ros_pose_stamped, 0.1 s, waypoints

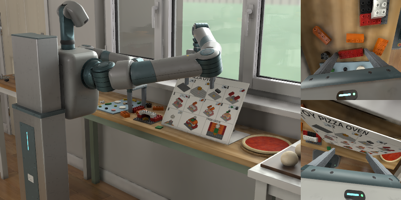R 543 -374 242, 0 0 -100, 13 -99 0, 128. L 580 94 20, 0 0 -100, -100 -9 0, 110. Base. Camera -1018 -1534 692, 70 67 -26, 69 -72 0
right_pose: {position: {x: 0.5427, y: -0.3744, z: 0.2417}, orientation: {x: -0.998, y: -0.064, z: 0.001, w: 0.001}}
right_gripper: {position: 0.1280}
left_pose: {position: {x: 0.5803, y: 0.0942, z: 0.0195}, orientation: {x: -0.739, y: 0.674, z: 0.000, w: 0.000}}
left_gripper: {position: 0.1097}
base: {forward: 0.0000, left: 0.0000, turn_left: 0.000}

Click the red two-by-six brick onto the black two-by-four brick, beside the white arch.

right_pose: {position: {x: 0.5435, y: -0.3746, z: 0.2412}, orientation: {x: -0.998, y: -0.063, z: 0.001, w: -0.001}}
left_pose: {position: {x: 0.5803, y: 0.0943, z: 0.0196}, orientation: {x: -0.740, y: 0.672, z: -0.001, w: -0.002}}
left_gripper: {position: 0.0827}
base: {forward: 0.0003, left: -0.0005, turn_left: 0.000}
